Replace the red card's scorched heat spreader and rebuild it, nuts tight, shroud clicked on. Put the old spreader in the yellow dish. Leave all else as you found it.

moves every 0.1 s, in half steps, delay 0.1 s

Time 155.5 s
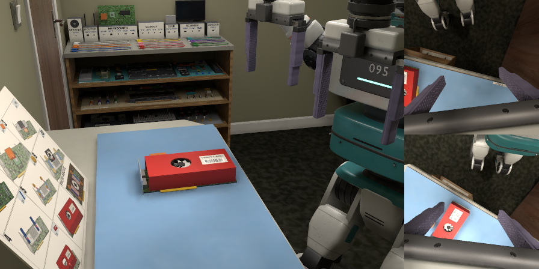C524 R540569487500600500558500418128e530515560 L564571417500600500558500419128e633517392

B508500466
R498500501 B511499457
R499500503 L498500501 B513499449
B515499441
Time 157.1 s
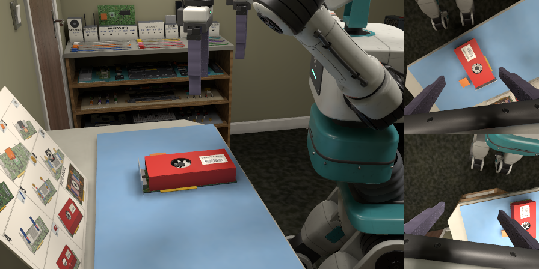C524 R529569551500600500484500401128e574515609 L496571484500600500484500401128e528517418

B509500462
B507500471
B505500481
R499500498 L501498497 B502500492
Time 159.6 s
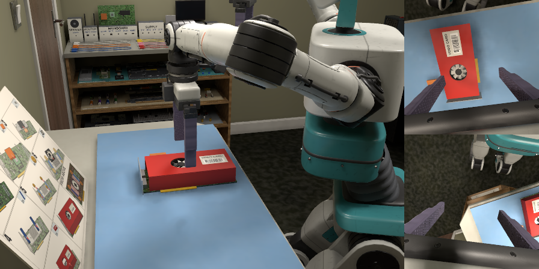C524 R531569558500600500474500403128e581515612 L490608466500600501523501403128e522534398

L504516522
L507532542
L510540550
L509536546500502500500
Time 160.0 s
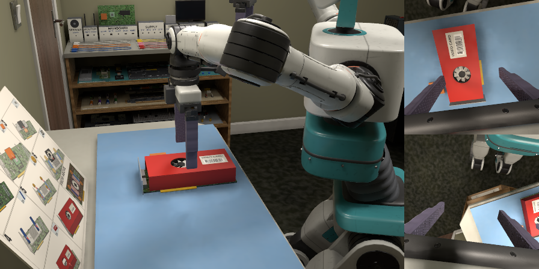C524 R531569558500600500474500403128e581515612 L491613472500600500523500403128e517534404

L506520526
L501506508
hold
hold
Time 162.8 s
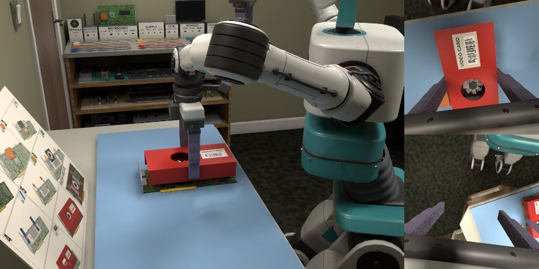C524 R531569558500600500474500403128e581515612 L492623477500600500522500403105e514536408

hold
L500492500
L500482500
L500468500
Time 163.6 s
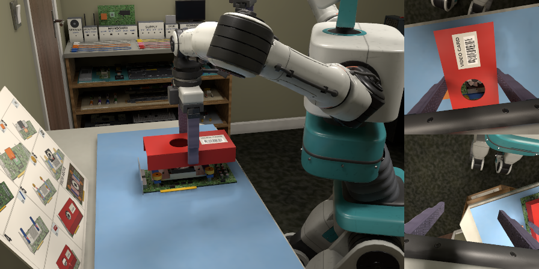C524 R531569558500600500474500403128e581515612 L491613481500600500523500403105e514532411

L477496579e472488579
L474500595e469496593
L470500601e473502598
L471500603e478506600
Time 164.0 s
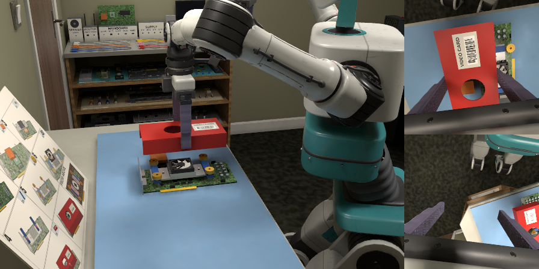C524 R531569558500600500474500403128e581515612 L486613500501600499523499403105e508530431

L471500603e485512600
L471500599e490516596
L473502587e497518587
L480510565
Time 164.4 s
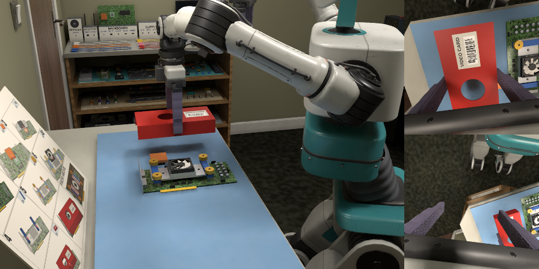C524 R531569558500600500474500403128e581515612 L479613522501600499522499403105e505534453

L487522544
L491540521
L498556505
L499554498
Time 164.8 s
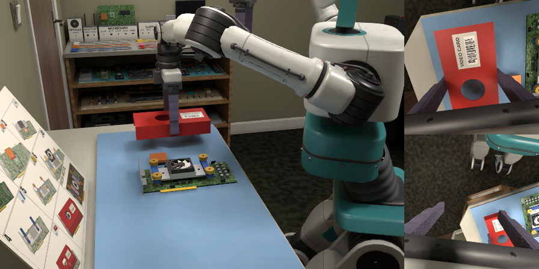C524 R531569558500600500474500403128e581515612 L478621528500600500522500403105e504539459

L499540498
L500526500
L500518500
hold
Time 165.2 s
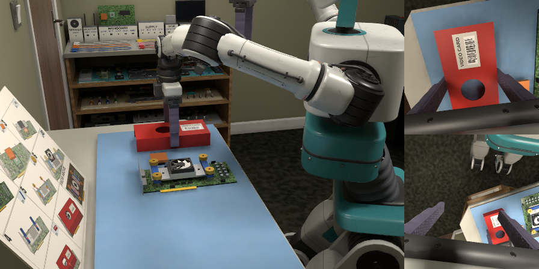C524 R531569558500600500474500403128e581515612 L477628528500600500522500403105e503543459

hold
hold
L500502500500500500523
hold
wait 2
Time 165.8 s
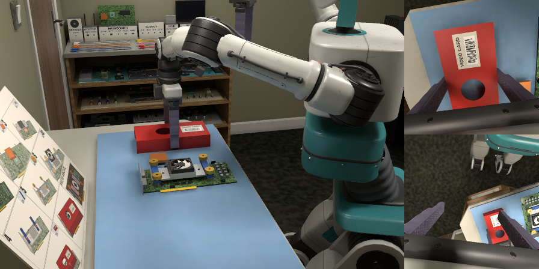C524 R531569558500600500474500403128e581515612 L478629528500600500522500403118e503543459

L500500500
hold
L500494500
L500484500
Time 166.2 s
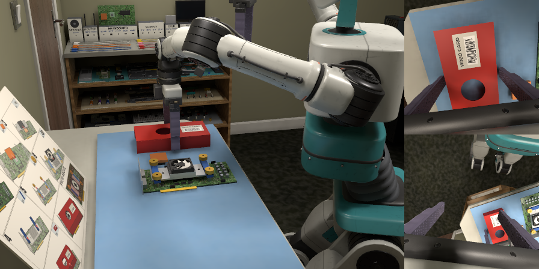C524 R531569558500600500474500403128e581515612 L478628528500600500522500403128e503543459

L500470500
L500456500
L503454492500506500460
L510464481500516500460
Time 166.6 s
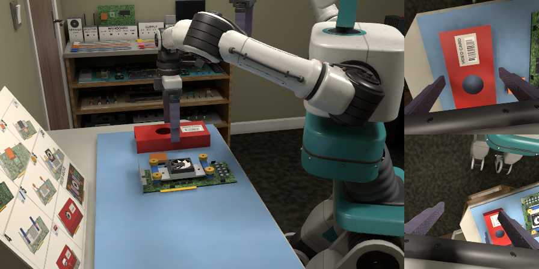C524 R531569558500600500474500403128e581515612 L478620527500600500521500402128e504539458

L521480464500530500460
L531492446500546500500e501480440
L540498431499558498460
L545500423499566498460
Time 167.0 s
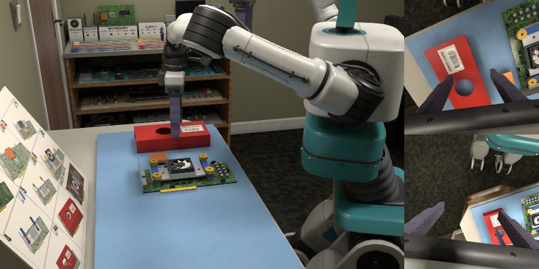C524 R531569558500600500474500403128e581515612 L484617516500600501488500401088e504535444

L547500420499568498460
L548500419498570501460
L547500422498568501460e515502422
L542500426497562499474e518504425
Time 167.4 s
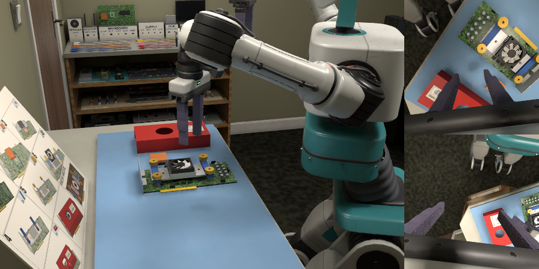C524 R531569558500600500474500403128e581515612 L495617498499600501439500421048e506536425

L535506440497550499500e515510439
L524516457497536499500e508514460
L514518475499522498500e505510479
L507510491499508498500e500504496
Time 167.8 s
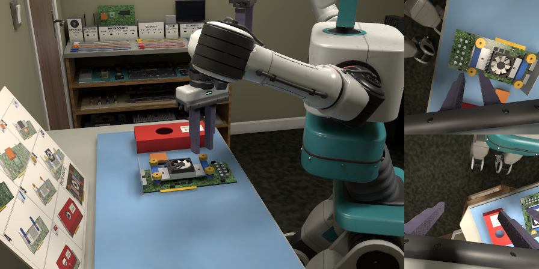C524 R531569558500600500474500403128e581515612 L501620489499600501419500442032e509538415

hold
L500500500
hold
hold
hold
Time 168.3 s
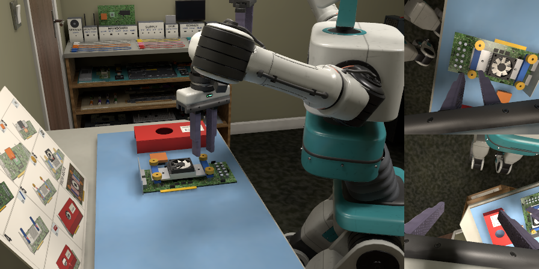C524 R531569558500600500474500403128e581515612 L501620488500600500419500442032e509538415

L499512498
L497522499
L497520499
L498514501500500500480
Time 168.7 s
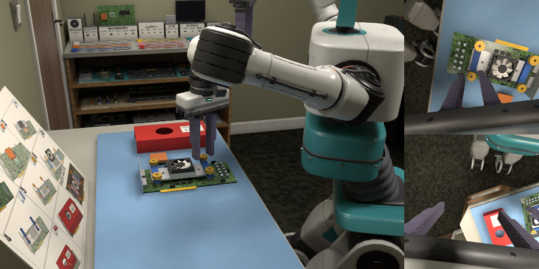C524 R531569558500600500474500403128e581515612 L501623488500600500419500442032e508540415

hold
L500502500
hold
hold
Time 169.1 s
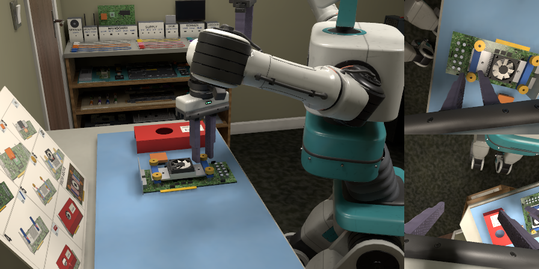C524 R531569558500600500474500403128e581515612 L501624488500600500419500442020e508540415

hold
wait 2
L499500498500456500500
L499500498500408500500e506484504
L499500498500392500500
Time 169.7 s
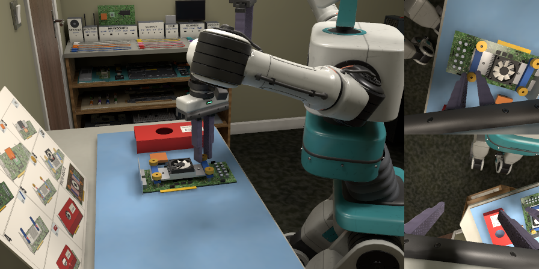C524 R531569558500600500474500403128e581515612 L501624488500600500434500425020e508539415

L500500500500390500500
L500500500500390500500e505480509
L500500500500392500500
L500500500500392500500e507478508
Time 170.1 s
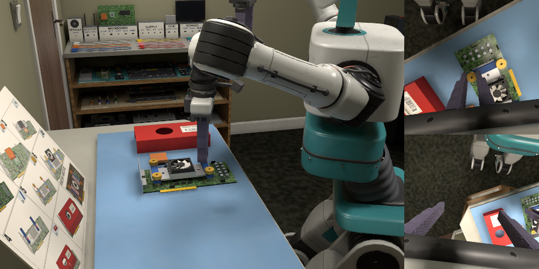C524 R531569558500600500474500403128e581515612 L501624488500600500511500401020e510535417

L500500500500392500500
L500500500500392500500e509478507
L500500500500392500500
L500500500500392500500e511476511
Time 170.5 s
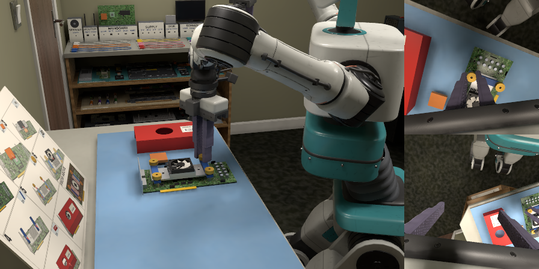C524 R531569558500600500474500403128e581515612 L501624488500600500581500441020e511530419

L500500500500392500500
L500500500500392500500e503492503
L500500500500392500500
L500500500500392500500e500498500
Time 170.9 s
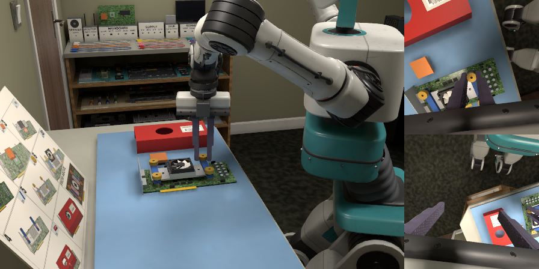C524 R531569558500600500474500403128e581515612 L501624488500600500598500520020e513527420

L500500500500392500500
L498500501500392500500e499504496
L498500501500390500500e498506494
L498500501500390500500
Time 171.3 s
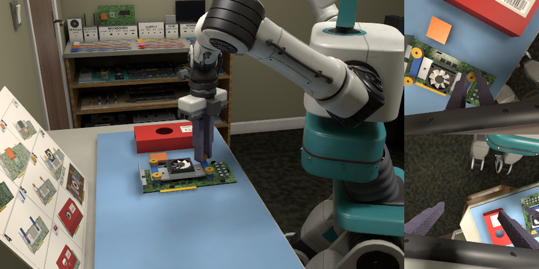C524 R531569558500600500474500403128e581515612 L501624488500600500552500586020e513527420

L498500501500392500500e499500498
L498500501500392500500
L497500499500392500500e499502496
L497500499500392500500
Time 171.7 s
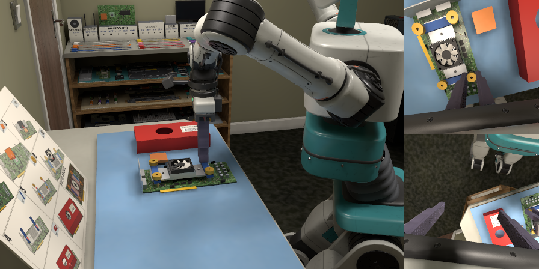C524 R531569558500600500474500403128e581515612 L501624488500600500471500596020e513527420

L499500498500392500500e499504496
L499500498500392500500
L499500498500400500512
L499500498498438501500
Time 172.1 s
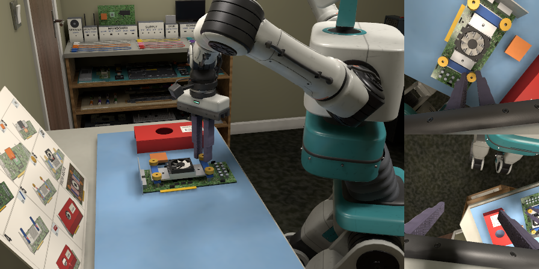C524 R531569558500600500474500403128e581515612 L501624488500600500411500545020e513526421

L499500498498478501500
hold
L500500500500500500500
hold
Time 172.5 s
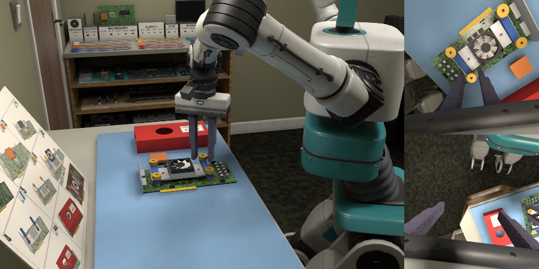C524 R531569558500600500474500403128e581515612 L501624488500600500404500527032e514525421

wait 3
L500500500500548500500
L500500500500594500500
L500500500500608500500
L500500500500610500500
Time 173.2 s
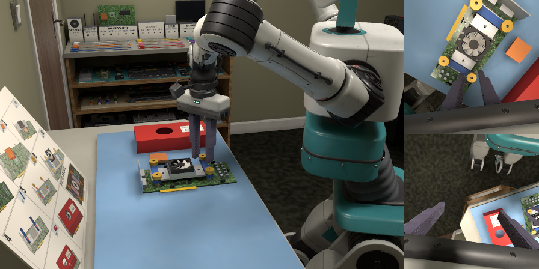C524 R531569558500600500474500403128e581515612 L501624488500600500433500574032e512529419

L500500500500612500500
L500500500500610500500
L500500500500610500500e495518491
L500500500500610500500
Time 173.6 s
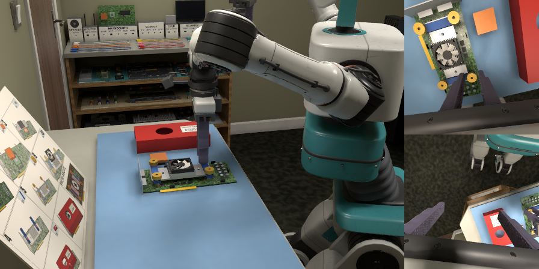C524 R531569558500600500474500403128e581515612 L501624488500600500512500599032e510534417

L500500500500610500500
L500500500502610499500e495516493
L500500500500610500500
L500500500500610500500
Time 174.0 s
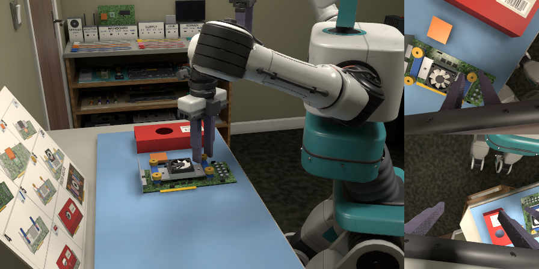C524 R531569558500600500474500403128e581515612 L501624488500600500582500557032e509538416

L500502500500610500500
L500500500500610500500e497512497
L500500500500610500500
L500500500500610500500
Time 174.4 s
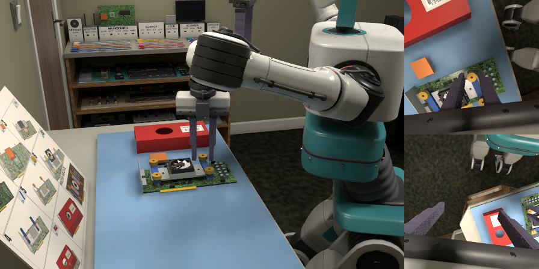C524 R531569558500600500474500403128e581515612 L501624488500600500597500477032e508542415

L500500500500612500500e497514497
L500500500500612500500
L500500500500610500500
L500500500500610500500e497510503
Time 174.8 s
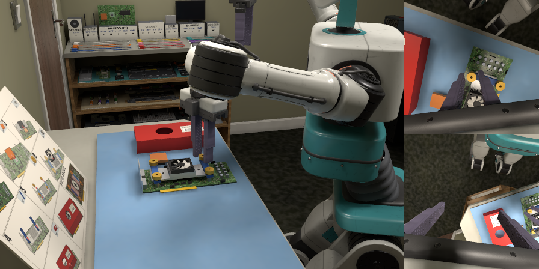C524 R531569558500600500474500403128e581515612 L501624488500600500547500412032e507546414

L500500500500610500500
L500500500500610500500
L500500500498610501500e496510501
L500500500498610501500
